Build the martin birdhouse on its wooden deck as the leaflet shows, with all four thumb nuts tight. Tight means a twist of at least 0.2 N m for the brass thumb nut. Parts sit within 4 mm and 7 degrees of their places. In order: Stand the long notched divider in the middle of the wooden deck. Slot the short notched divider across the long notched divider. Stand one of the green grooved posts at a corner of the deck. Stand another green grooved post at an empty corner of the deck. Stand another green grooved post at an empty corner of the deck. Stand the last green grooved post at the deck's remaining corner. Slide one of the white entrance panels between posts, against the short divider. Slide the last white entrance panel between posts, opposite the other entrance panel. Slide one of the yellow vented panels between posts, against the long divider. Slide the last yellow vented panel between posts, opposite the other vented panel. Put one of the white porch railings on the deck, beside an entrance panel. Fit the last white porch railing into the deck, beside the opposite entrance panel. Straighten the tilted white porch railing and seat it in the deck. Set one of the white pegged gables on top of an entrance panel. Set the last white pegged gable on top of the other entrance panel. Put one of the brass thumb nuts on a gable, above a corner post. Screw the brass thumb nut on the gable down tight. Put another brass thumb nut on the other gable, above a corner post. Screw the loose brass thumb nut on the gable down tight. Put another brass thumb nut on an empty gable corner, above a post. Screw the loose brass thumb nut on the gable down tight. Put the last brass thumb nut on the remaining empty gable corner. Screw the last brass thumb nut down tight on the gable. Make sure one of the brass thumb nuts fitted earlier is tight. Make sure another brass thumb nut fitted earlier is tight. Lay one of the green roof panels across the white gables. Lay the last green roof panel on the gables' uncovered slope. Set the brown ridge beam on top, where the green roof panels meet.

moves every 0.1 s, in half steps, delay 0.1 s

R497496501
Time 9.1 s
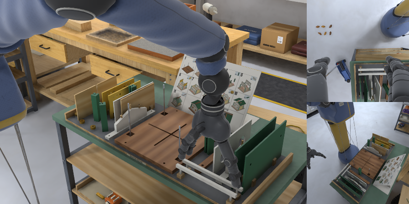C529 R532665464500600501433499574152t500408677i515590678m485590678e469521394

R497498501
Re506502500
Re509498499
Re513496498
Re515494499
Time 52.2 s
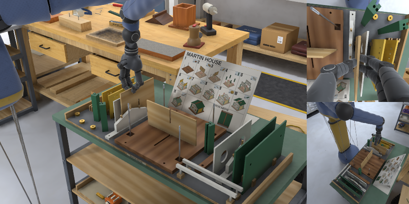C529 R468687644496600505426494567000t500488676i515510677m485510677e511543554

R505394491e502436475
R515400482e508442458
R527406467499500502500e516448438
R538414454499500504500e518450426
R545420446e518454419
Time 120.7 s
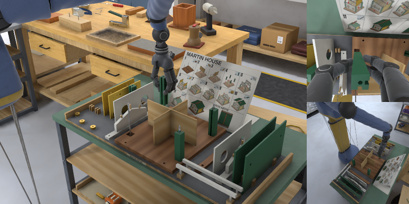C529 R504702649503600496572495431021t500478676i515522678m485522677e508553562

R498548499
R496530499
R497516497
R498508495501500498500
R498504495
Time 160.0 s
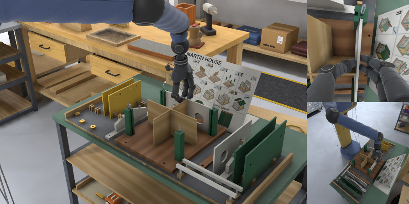C529 R526700629506600506567491573006t500484676i515513677m485513678e487567530

Rt500497500i500503500m500503500
Ri500503500m500503500
Rt500498500i500504500m500504500
hold
R496482499t500498501
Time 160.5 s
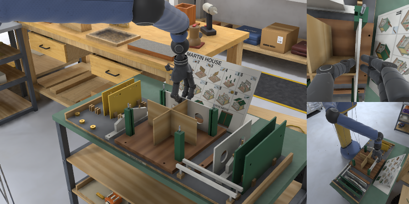C529 R526700629506600506567491573015t500480676i515518677m485518678e487567530

R496462499i500501501
R502444494500496500500
R508434484500488500500e505466485
R518438473500480500500e507462481
R529456459498470499500
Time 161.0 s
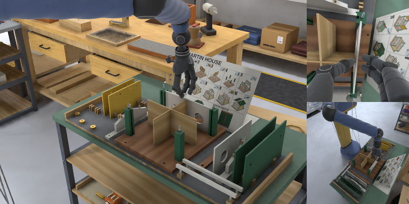C529 R528686626506600507561491579017t500479677i515519678m485519678e488558524

R537470450497466501500
R537476450499464502500
R537478450500464500500
R535478449498464499500e504482478
R535478449498464499500e502478484
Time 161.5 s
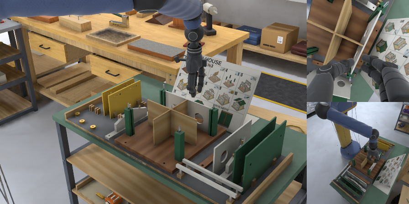C529 R539680612504600507531492595017t500479677i515519678m485519678e489552514

R536478451500464500500
R535482449500464500500
R538484448498464499500
R537490450498464499500
R535494451498464499500
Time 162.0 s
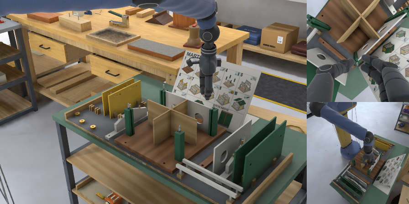C529 R551676596501600508492492599017t500479677i515519678m485519678e489547508

R535500449498464499500
R537506450500464500500
R535514449500464500500e498526506
R535520449498464499500e500532511
R537526450498464499500e504544514
